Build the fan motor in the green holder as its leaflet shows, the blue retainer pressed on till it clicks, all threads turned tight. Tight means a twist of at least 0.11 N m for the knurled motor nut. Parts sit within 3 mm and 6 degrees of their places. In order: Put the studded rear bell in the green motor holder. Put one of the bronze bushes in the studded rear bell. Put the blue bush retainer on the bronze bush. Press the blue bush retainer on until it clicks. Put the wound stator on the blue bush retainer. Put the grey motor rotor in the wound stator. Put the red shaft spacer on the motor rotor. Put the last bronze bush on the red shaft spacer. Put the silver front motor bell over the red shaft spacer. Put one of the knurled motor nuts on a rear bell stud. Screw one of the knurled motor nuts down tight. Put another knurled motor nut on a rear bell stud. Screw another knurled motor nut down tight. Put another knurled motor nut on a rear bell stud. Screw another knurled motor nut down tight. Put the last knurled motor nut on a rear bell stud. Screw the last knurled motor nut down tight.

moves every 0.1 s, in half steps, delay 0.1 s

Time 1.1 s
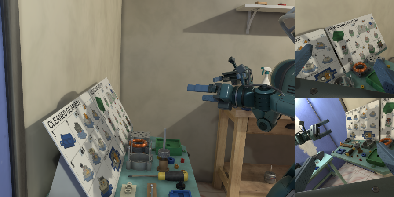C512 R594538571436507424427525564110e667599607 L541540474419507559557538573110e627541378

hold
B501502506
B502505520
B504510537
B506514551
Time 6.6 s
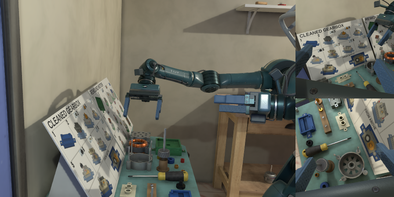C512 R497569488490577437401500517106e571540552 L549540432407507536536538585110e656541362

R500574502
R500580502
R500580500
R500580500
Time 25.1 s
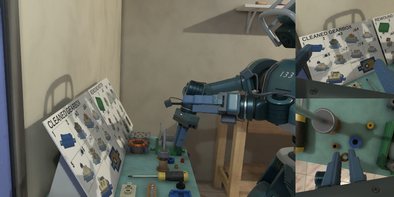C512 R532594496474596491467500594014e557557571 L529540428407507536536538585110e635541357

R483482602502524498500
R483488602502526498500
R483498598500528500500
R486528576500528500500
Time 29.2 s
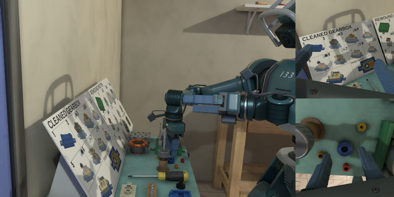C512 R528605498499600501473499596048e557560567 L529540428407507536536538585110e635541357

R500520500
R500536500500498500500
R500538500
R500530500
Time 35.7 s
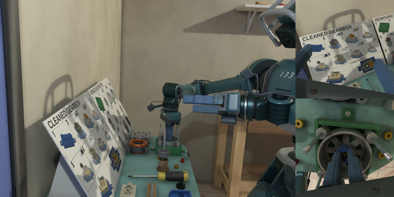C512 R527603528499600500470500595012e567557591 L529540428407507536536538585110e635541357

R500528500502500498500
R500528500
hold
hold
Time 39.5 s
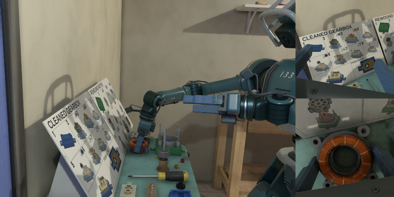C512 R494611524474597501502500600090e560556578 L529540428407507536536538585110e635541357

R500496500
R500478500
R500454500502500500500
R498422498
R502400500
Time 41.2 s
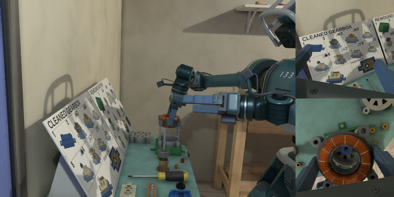C512 R526583528474597502502499600090e567547596 L528540428407507536536538585110e635541357

hold
hold
R500498500
R500502500
R502506500
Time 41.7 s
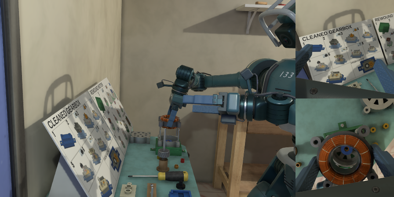C512 R526583528474597501502499600090e567547596 L528540428407507536536538585110e635541357

R502508500
R500508500
R500506500
R502502500
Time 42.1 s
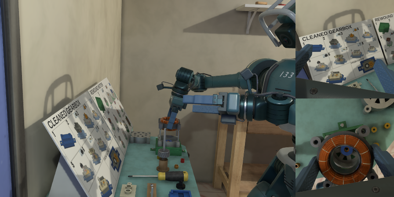C512 R526586528474597501502499600090e568548596 L528540428407507536536538585110e635541357

hold
R500496500498500500500
hold
hold
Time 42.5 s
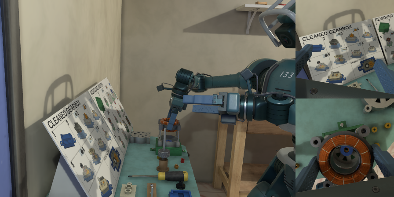C512 R526587528474597501502500600090e568549596 L528540428407507536536538585110e635541357

R502510500
R502526500
R502534500
R500534498
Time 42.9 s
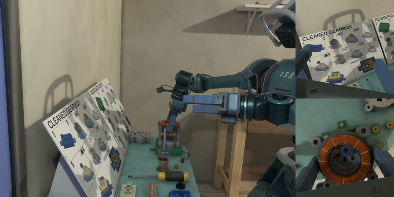C512 R526590528475597501502500600090e569550596 L528540428407507536536538585110e635541357

R502532498
R502526500
R500518500
R500514500502500502510
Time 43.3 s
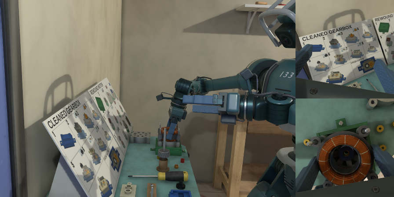C512 R526597528474597500502500600090e570553597 L528540428407507536536538585110e635541357

R500506498
R502502500500500500500
hold
hold
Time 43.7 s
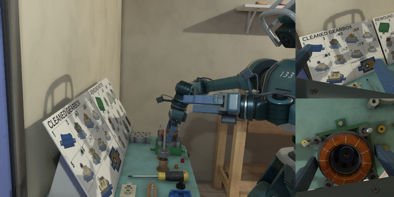C512 R526599528474596501502500600100e570554596 L529540428407507536536538585110e635541357

hold
R500480500
R498456498500496504495
R496432486498488508500
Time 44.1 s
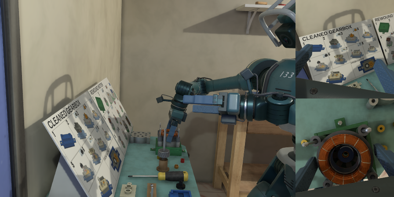C512 R526598528474597501502500600100e570554596 L529540428407507536536538585110e635541357

R494420470498484512479
R488430440498482514500e466470466
R481450414498482514476
R479460402498482512500
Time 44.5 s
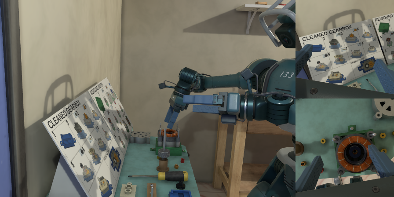C512 R525583521466594496491501600078e566548593 L529540428407507536536538585110e635541357

R479462402498482512477
R479460402498482514500
R481460402498482514479
R483466408496482514500
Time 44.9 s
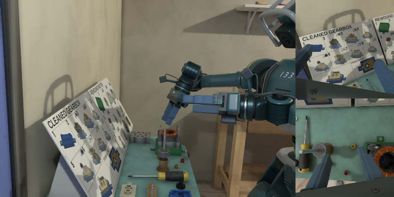C512 R520574499458590490478500597046e556544577 L529540428407507536536538585110e635541357

R485472420496484512493
R490494448498488510500
R496512472498490508500
R498514492
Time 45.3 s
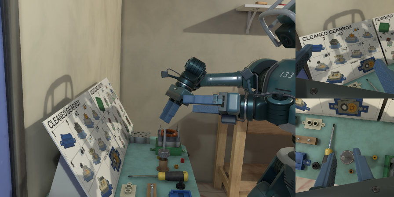C512 R518569482452586483466499594030e552542564 L529540428407507536536538585110e635541357

R500504498
hold
hold
R500524502
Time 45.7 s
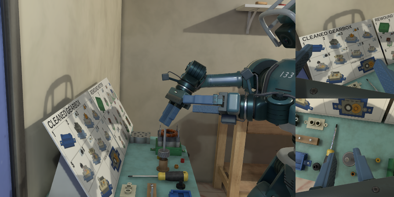C512 R518570481451585481464500593030e552543564 L529540428407507536536538585110e635541357

R500548502
R500562500
R502562500
R502550500
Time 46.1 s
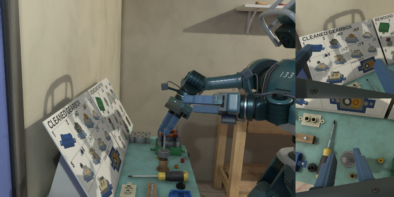C512 R518581481451585481464500593030e553547565 L529540428407507536536538585110e635541357

R500534500
R500516500
hold
R500500500
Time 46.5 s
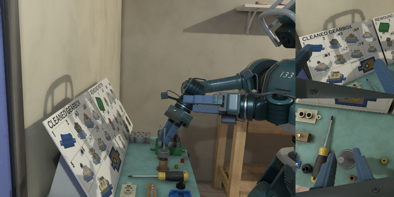C512 R518587481451585481464500593030e554551566 L529540428407507536536538585110e635541357

hold
R500500500500500500470
hold
hold
hold
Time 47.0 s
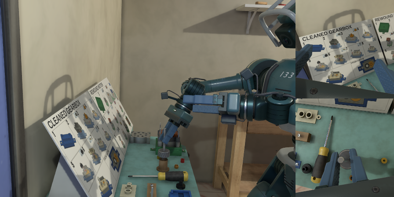C512 R518587481451585481464500593014e554551566 L529540428407507536536538585110e635541357

hold
hold
R500496500
R500476500
R500450500
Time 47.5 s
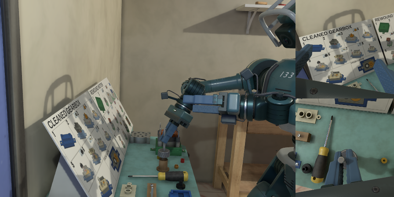C512 R518587481451585481464500593008e554551566 L529540428407507536536538585110e635541357

R500428498
R500416504
R504420526500502500500
R510434552
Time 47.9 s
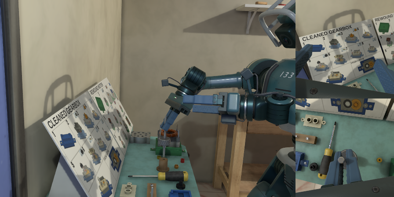C512 R518573481451585481464500593008e553545565 L529540428407507536536538585110e635541357

R515458578500504500500
R517480598
R519490606500504500500
R519492606
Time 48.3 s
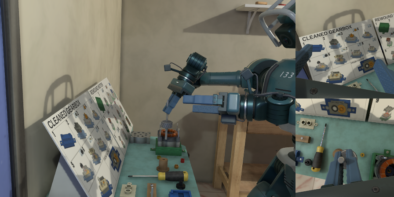C512 R520563497451585483466500594008e556541578 L529540428407507536536538585110e635541357

R521498606500504500500
R519510600500504500500e567500590
R515536578500504500500
R510558552502504500500
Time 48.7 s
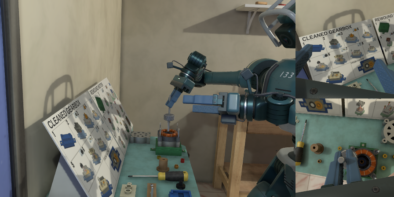C512 R524563520450585484469500595008e569541598 L529540428407507536536538585110e635541357

R504556528
R502538510500502500500
R502518502
R500504500
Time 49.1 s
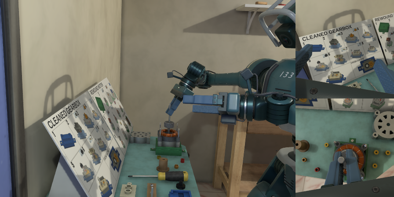C512 R525574527450585485471500596008e576545605 L529540428407507536536538585110e635541357

hold
R500498500
hold
R502504500
R502508500
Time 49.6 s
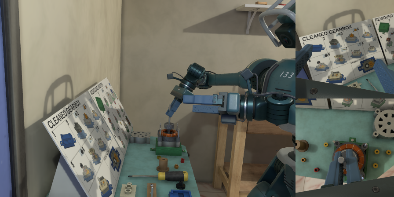C512 R525575527450585485471500596008e576546605 L529540428407507536536538585110e635541357

R500510500
R500510500
R500510500
R500508500
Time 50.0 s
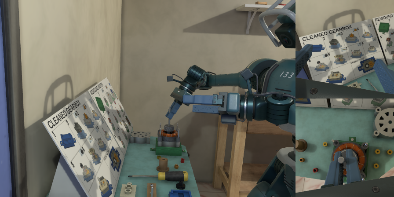C512 R525578527450585485471500596008e576547606 L529540428407507536536538585110e635541357

hold
R502500500
hold
hold
R500512500
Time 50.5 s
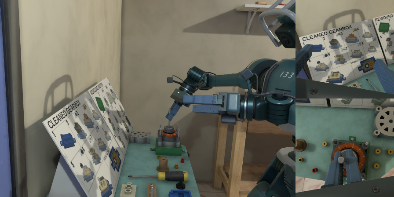C512 R525579527450585485471500596008e577547606 L529540428407507536536538585110e635541357

R500526500
R500530500
R500524500
R502518500
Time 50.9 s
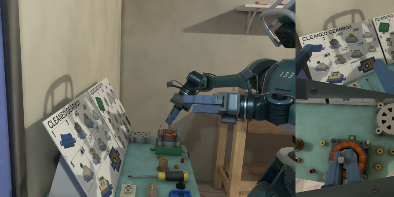C512 R525584527450585485471500596008e578549606 L529540428407507536536538585110e635541357

R502514500500500500515
hold
hold
hold
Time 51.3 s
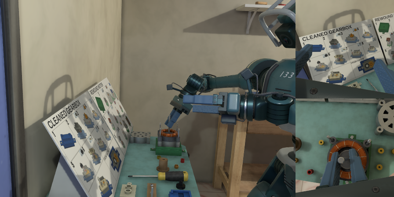C512 R525586527450585485471500596022e578550606 L529540428407507536536538585110e635541357

hold
hold
R500482500
R500460500
R500436498500502498503
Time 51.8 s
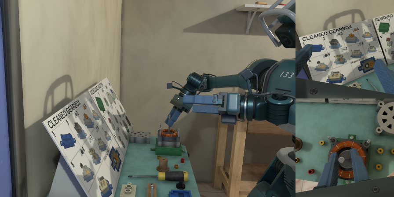C512 R525584527450585485471500596023e578550606 L529540428407507536536538585110e635541357

R502422492500504498505e476466486
R512440468500506498500e462472470
R524472442502508496500
R532510426502506496500
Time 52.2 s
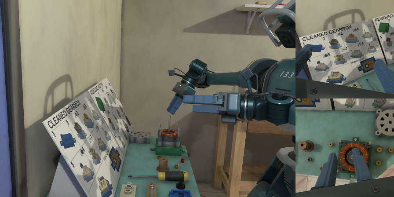C512 R527571523450586487474500597028e573544602 L529540428407507536536538585110e635541357

R531536422500506498504
R534556424500506498500
R530564430500506498500
R524576446500506498500
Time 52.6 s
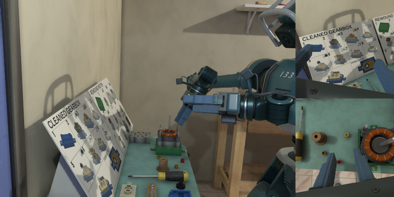C512 R534577508451587489479500598032e562548587 L529540428407507536536538585110e635541357

R516586462502506498500
R510586480500504498500
R504578492500504498500
R502558500
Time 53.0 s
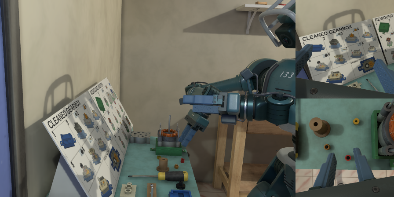C512 R538597499452588492483500599032e560558578 L529540428407507536536538585110e635541357

R502536500
R500518502
R500506500
hold
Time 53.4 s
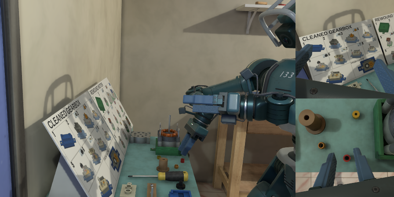C512 R538604499453588492484500599032e562562578 L529540428407507536536538585110e635541357

hold
R500518500
R500536500
R500540502e506510502
R500530502
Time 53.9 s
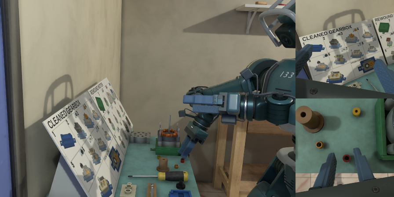C512 R538608499453588492484500599032e563564579 L529540428407507536536538585110e635541357

R500516500
hold
hold
hold
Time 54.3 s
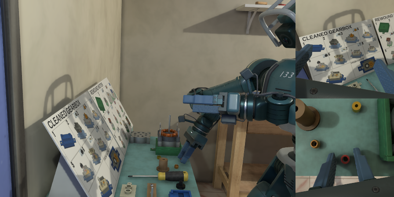C512 R538612499453588492484500599032e563565579 L529540428407507536536538585110e635541357

R500500500500500500476
hold
hold
hold
